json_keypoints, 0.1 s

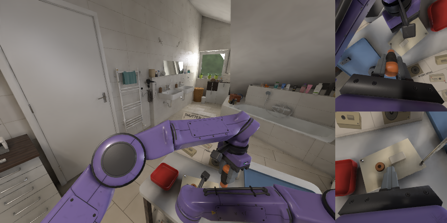R 488 -41 56, 65 -21 -73, -31 -95 -1, 0. L 478 -126 212, 0 0 -100, 86 51 0, 29. Base. Camera 137 21 589, 90 21 -38, 23 -97 0
{"right": {"points": [410.5, -16.3, 143.7, 491.4, -31.8, 55.9, 485.2, -50.8, 55.8]}, "left": {"points": [477.8, -125.7, 332.3, 499.4, -113.3, 212.4, 457.1, -138.2, 212.2]}, "base": [0.0, 0.0, 0.000]}

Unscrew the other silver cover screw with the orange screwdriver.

{"right": {"points": [413.7, -18.0, 134.3, 492.8, -33.9, 44.9, 486.5, -53.0, 45.0]}, "left": {"points": [479.3, -128.3, 331.2, 489.7, -129.0, 211.2, 469.9, -126.2, 211.2]}, "base": [0.2, 0.0, 0.000]}
